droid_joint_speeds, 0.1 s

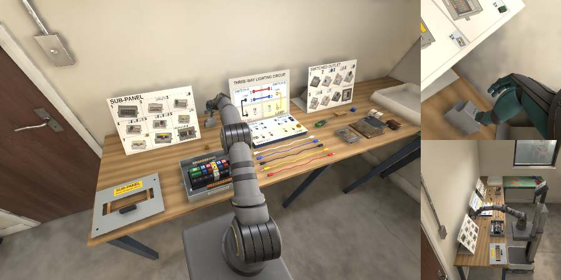R joints 10 58 -7 51 36 27 -38, 731 -108 108, 20 0 -98, 98 2 20, 46, tips 13 10 104, 17 68 105, 3 68 105. Torso joints 560. Base. Camera 16 133 682, 64 -22 -74, -32 -95 0

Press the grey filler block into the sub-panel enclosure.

[-0.01, -0.03, 0.02, 0.07, 0.00, -0.04, -0.02, 0.42, 0.000, 0.000, 0.000, 0.000, 0.000, 0.000, 0.000, 0.000, 0.000, 0.000, 0.000, 0.000, 0.00]
